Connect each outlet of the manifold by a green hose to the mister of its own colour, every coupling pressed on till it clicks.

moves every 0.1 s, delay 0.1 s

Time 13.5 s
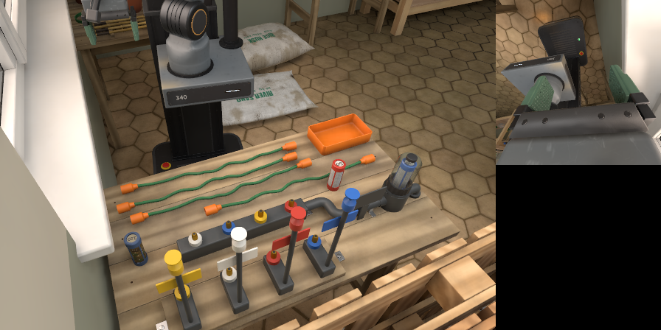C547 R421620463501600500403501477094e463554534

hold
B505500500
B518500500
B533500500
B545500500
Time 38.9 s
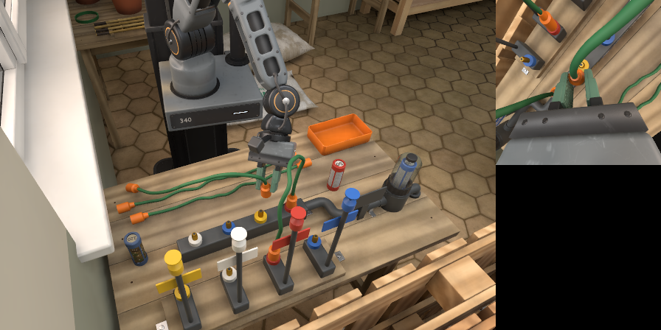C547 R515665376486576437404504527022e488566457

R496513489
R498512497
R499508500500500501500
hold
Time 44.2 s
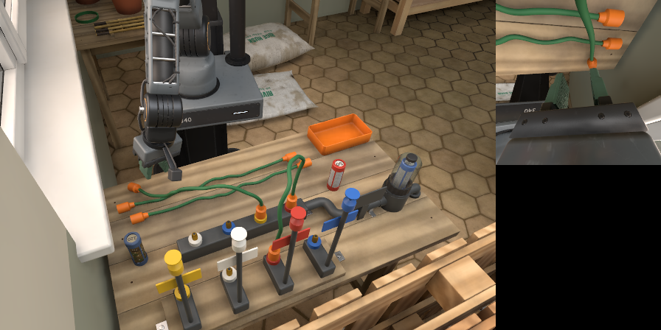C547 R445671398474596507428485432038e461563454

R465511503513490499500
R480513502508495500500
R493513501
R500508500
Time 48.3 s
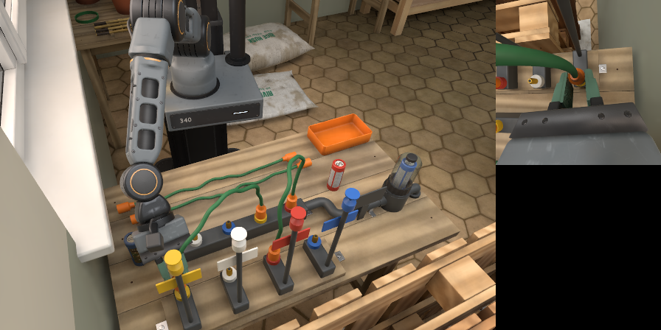C547 R474669325534570438412500452023e459588427

hold
R501504500
R501508500
R501511500
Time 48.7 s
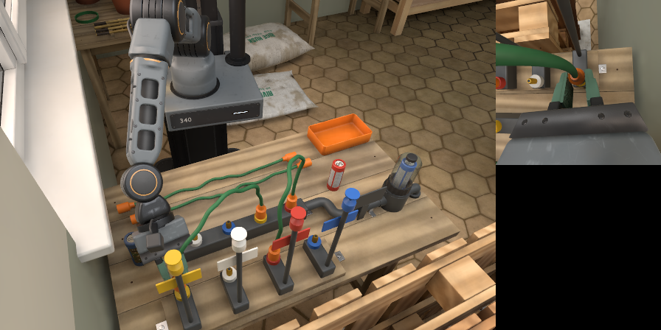C547 R474669325534570438412500452023e459588427

R500513500
R500516500
R500519500501500500500
R500525500503500501500
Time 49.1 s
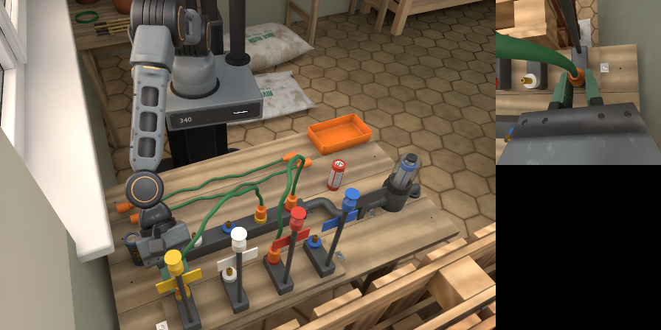C547 R474674325534570437412500452023e459591425

R500530500504500502500
R500530500505500502500
R501525500
R501515500504501501500
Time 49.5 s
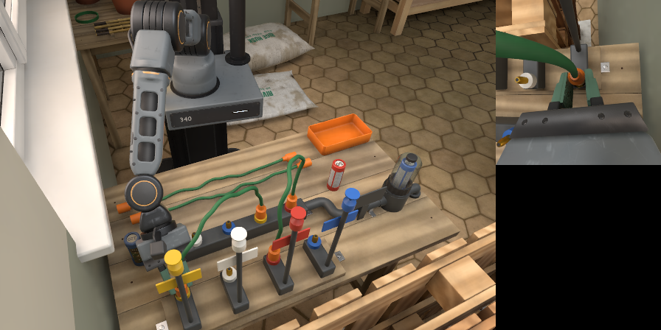C547 R474676325535569437413500451023e459593424

R501504500502500501500
R501498500
R500495500501500500500
R500494500
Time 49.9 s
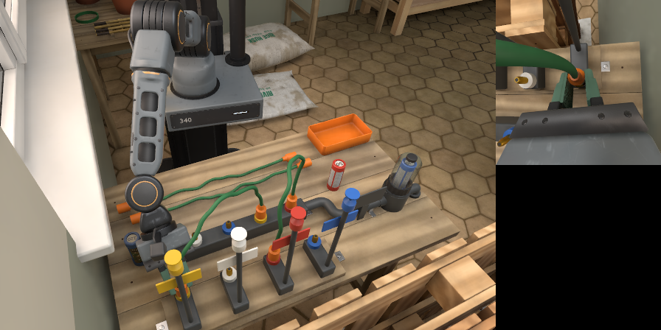C547 R474676325534571438412500452023e459592425

hold
hold
R500497500499500500515
R500500500
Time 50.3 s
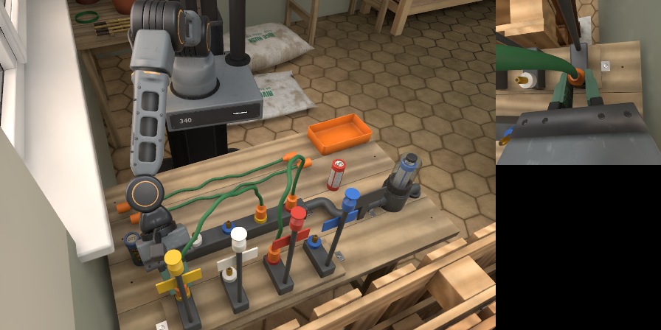C547 R474676325534571439412501452023e459592425

R500501500
hold
R500500501
R498498504
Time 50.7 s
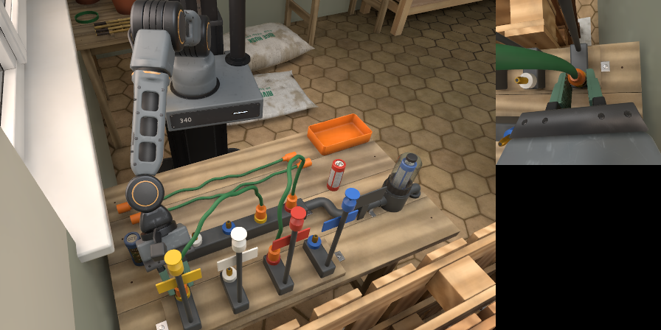C547 R474676325534571438412500452031e459592425

R493489512501499502500
R489481521501496506500
R485480530503488515500
R481485535507481525500
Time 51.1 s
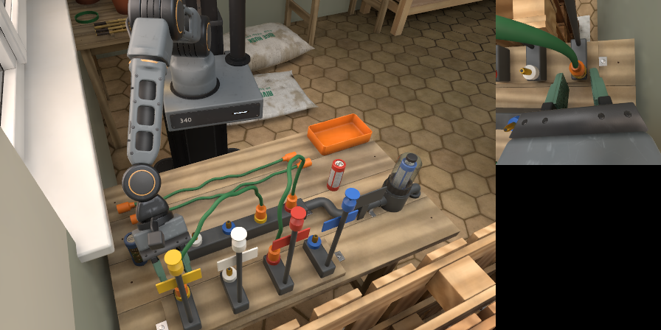C547 R471671330533572439414497449038e458586429

R479489536509479530500
R479492534509478532500
R480495532510478532500
R479498531510479532500
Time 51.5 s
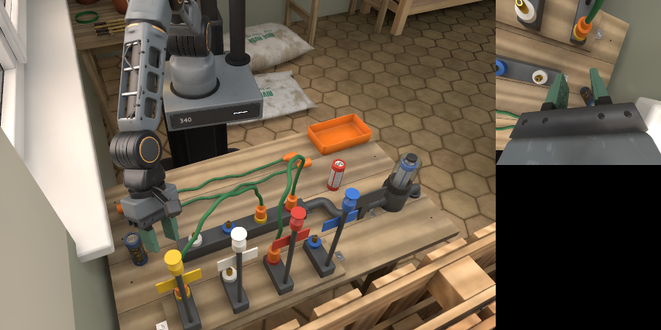C547 R463666345516588455440472425038e459575438

R477500530511480532500
R476501530511480532500
R475504530511480532500
R474507530512480532500
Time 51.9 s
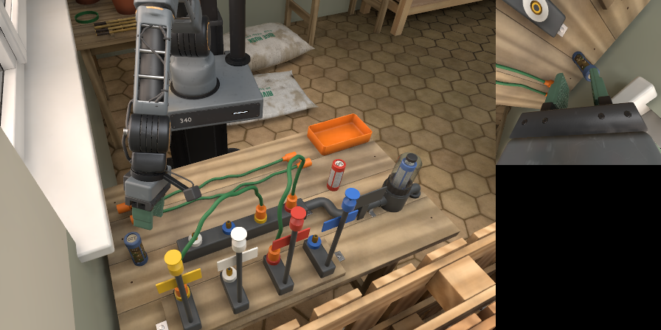C547 R453665358484594469483466408038e462570443

R475512528512480532500
R476516526512480531500
R480520522511481529500
R485523516509484525500
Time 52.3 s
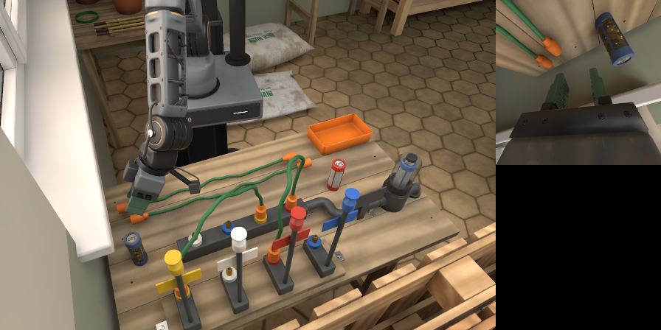C547 R442670370450582473525484404038e464569444

R492521508505490515500
R497516503
R499509501
hold
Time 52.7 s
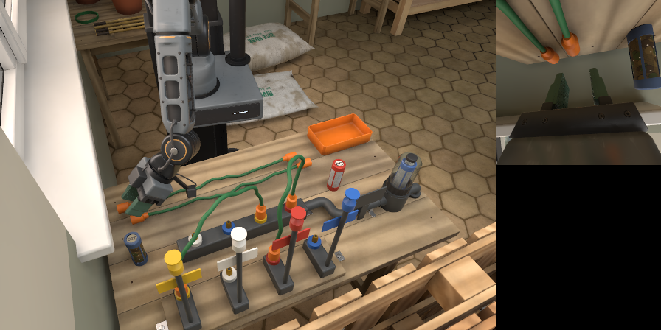C547 R437678375436571470542500409038e466574439

hold
hold
R501514501501501500500
R501527503
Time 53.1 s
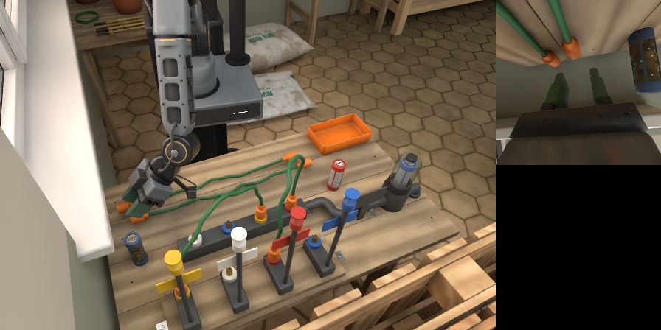C547 R437679375436571471541500409038e466575438

R501526502501501499500
R500518500500500499462
R500510500
R500504500500500500500
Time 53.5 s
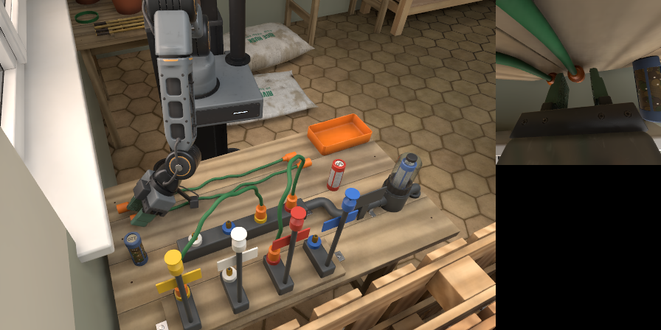C547 R437690375436572472541500409038e466581432

hold
hold
hold
hold
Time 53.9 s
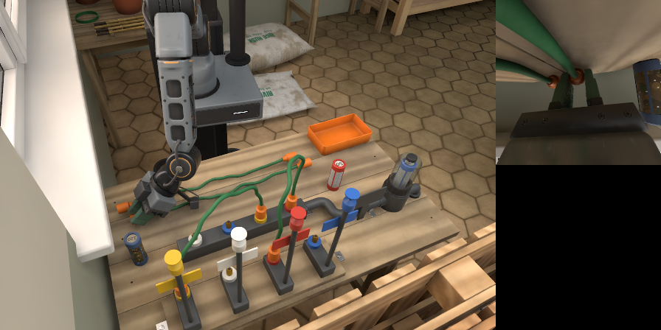C547 R437690375436572472540500409022e466581432

hold
R503486499499503496500
R508472498497507490500
R518466495495513482500
R526467491494517474500
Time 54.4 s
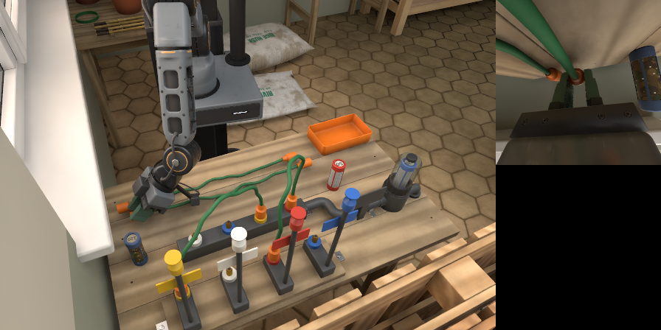C547 R439684375440575474536496407022e466577436

R529470489493518470500
R527474489493518469500
R525480488493517468500
R524484487493517467500
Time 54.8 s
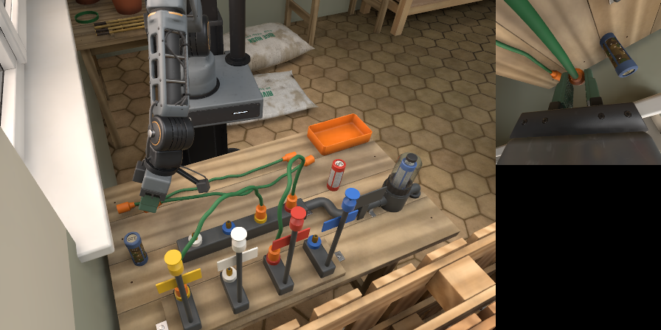C547 R452670370474594478499477403022e463568447

R524486486493517468500
R525486484492517468500
R527489484492517468500
R527492483493517468500
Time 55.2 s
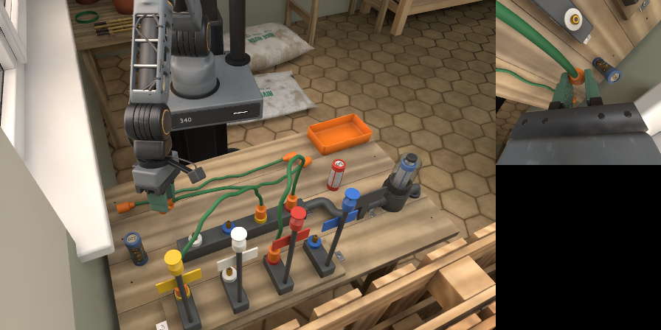C547 R462664365509595471467475409022e460567448

R527499482494517468500
R524506483494517469500
R518513488496515475500
R511517492497511482500
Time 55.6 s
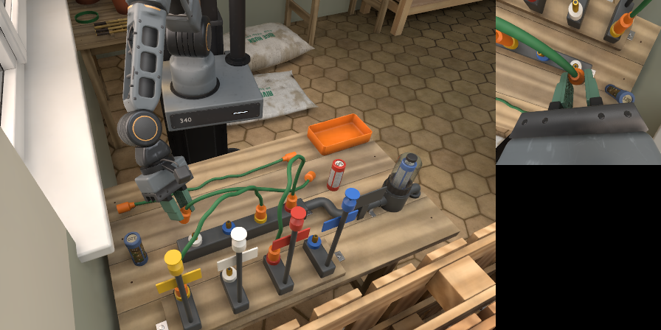C547 R473663358541580456436491424022e458569445

R505517496498506490500
R501513499
R500507501
hold
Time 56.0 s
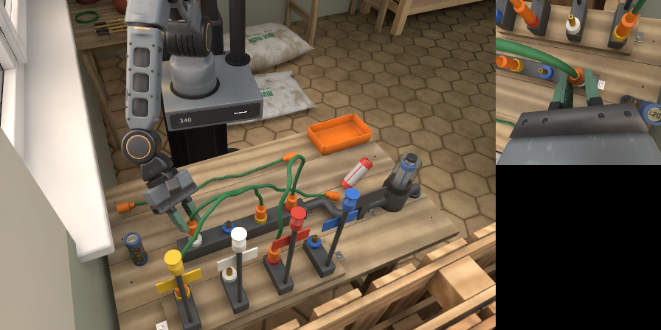C547 R476670356549571449428500431022e457573440

hold
R500500500
hold
hold
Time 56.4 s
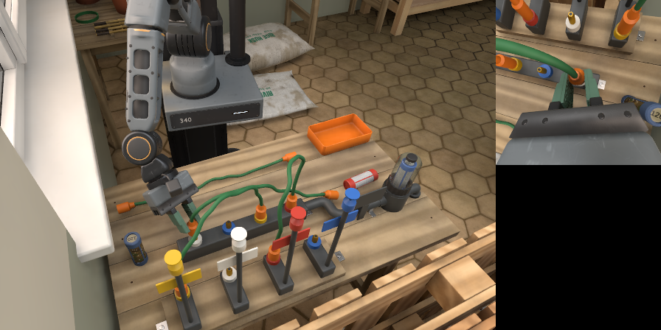C547 R476670356549571449428500431022e457574439

hold
hold
R501503500
R502507500
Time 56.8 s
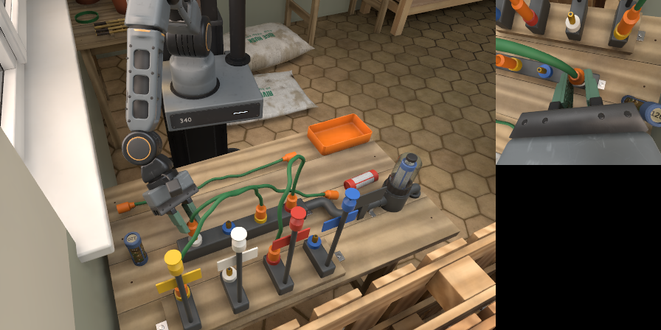C547 R476670356549571449428500431022e457574439

R501511500
R500514501
R500516501501500500500
R501518500
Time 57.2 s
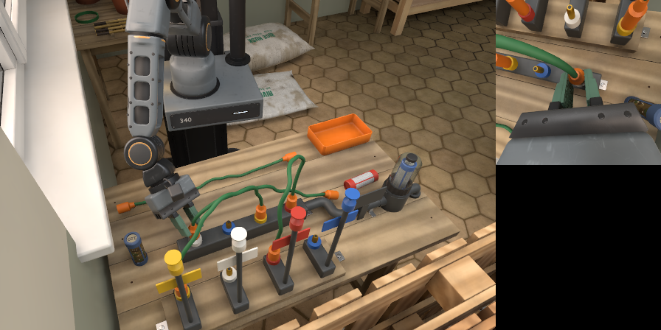C547 R477675356549571449428500431022e457576437

R501520500502500501500
R501523500503500502500
R501520500
R501519500
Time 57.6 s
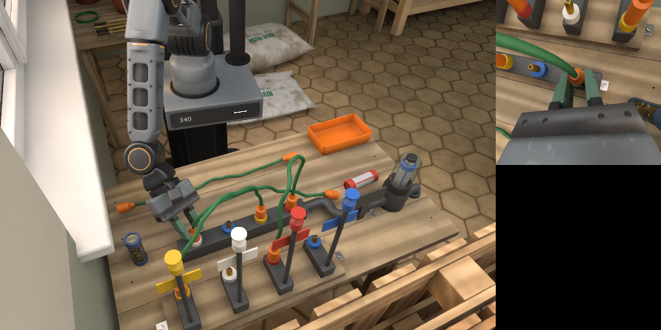C547 R477677356550569448428500431022e457578435

R501513500504500503500
R501506500503500502500
R501501500
R501497500
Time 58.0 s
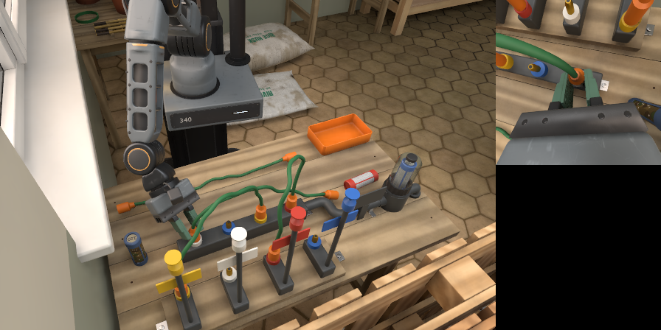C547 R476677356550569448428501431022e456578436

R501497500501500501500
hold
hold
R501499500500500500516
R501500500
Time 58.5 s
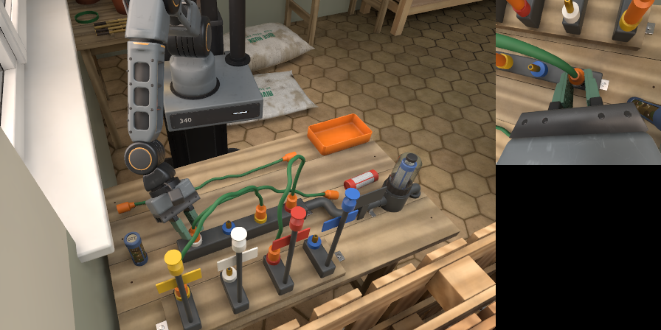C547 R477677356549571450428501431022e457577436

hold
R500501500
R498500501
R497497502
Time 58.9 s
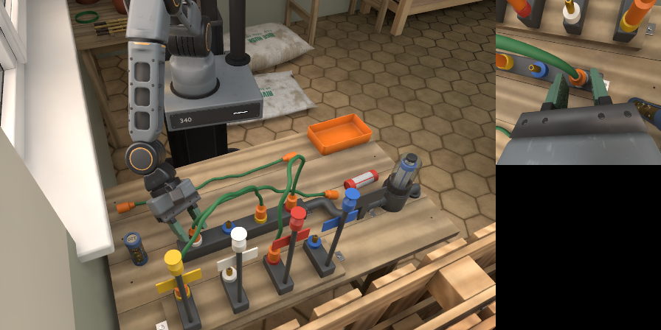C547 R477677356549571450428501431038e457577436

R493489508
R490482516502502499500
R500479528510509497500
R516481537517516495497
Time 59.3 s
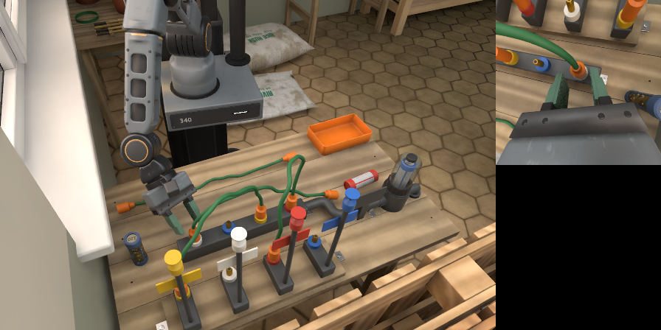C547 R474673360549571450427502432038e456573440

R530485540520519494500
R538488540522520493500
R545493535522520492500
R550498530520520492500
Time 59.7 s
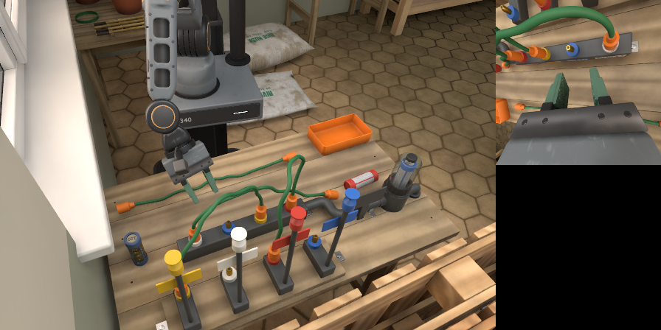C547 R485665376543581459413525458038e463563454

R553502523520520492500
R554503519520520492500
R553504517520522492500
R551505516521524492500
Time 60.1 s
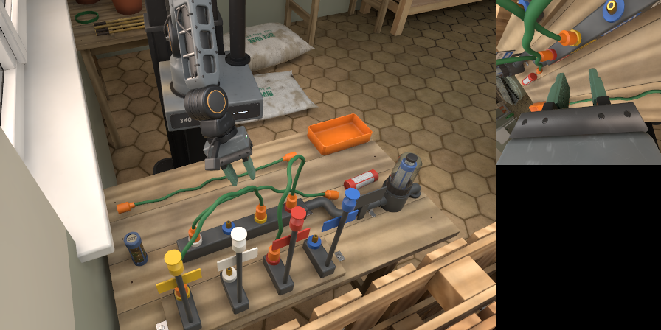C547 R507666388541587472409542496035e471561458

R550505514521524493500
R552507512520524495500
R554509511519523497500
R555510509517522498500
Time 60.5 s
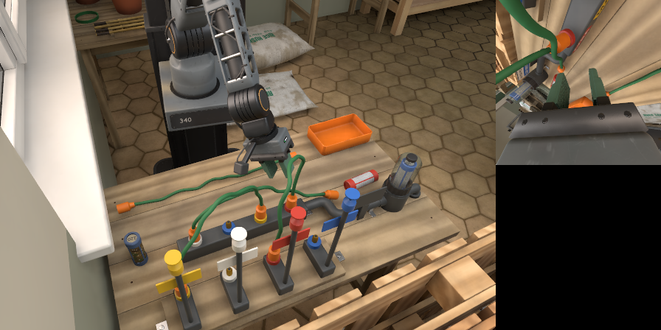C547 R529668395541590484420544541035e481564456

R552510507515519498500
R548511506513517499500
R539512504511514499500
R529512502509511499500
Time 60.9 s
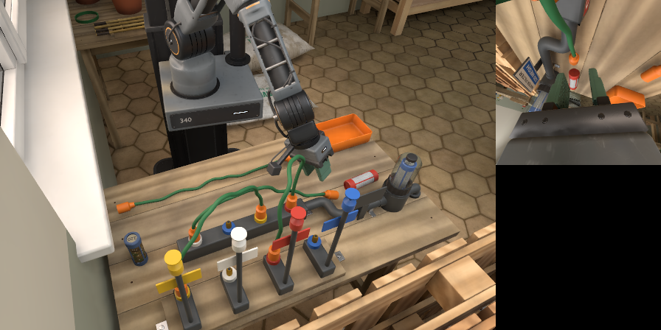C547 R552673398538592494437531571035e493571452

R516512500505506499500
R506512498
hold
R500502499
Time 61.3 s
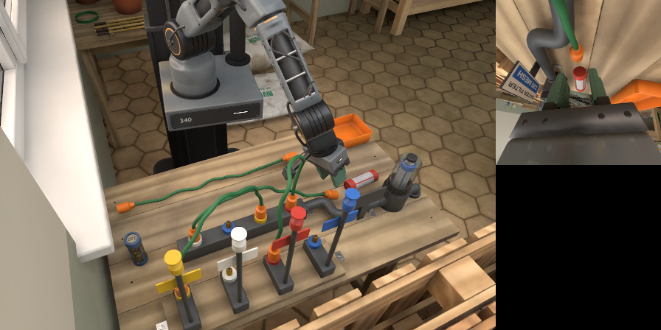C547 R560679399538592497445525580035e499577449

hold
hold
R501513497500501500500
R502526494
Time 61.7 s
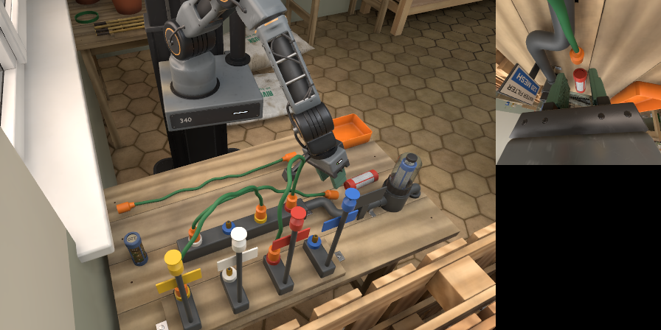C547 R560679399539592497445526579035e499577449

R502526494500501501500
R502517496500501500465
R501508499
R500504499500500500500
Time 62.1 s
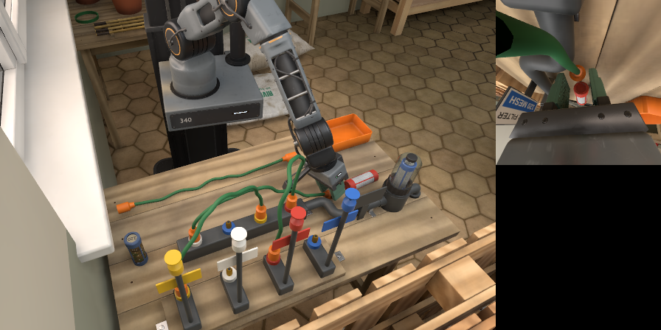C547 R561688396538592497446525580035e502584445

hold
hold
hold
hold
